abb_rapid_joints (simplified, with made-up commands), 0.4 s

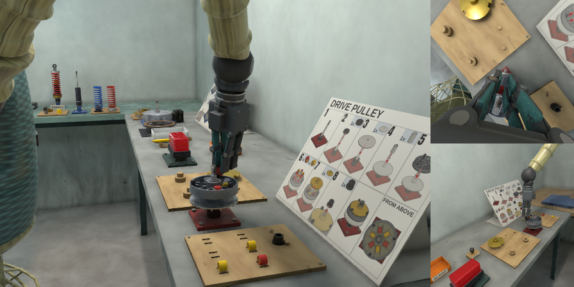R joints 150 35 20 128 -50 -39 25, 579 -204 931, 3 18 -98, 33 -93 -16, 13. Torso joints 560. Camera 122 -948 1186, 49 84 -23, 87 -50 0
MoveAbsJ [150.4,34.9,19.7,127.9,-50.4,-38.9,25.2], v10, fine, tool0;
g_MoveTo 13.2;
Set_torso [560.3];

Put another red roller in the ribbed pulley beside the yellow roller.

MoveAbsJ [149.7,34.8,19.5,127.9,-52.0,-38.6,26.1], v30, fine, tool0;
g_MoveTo 8.1;
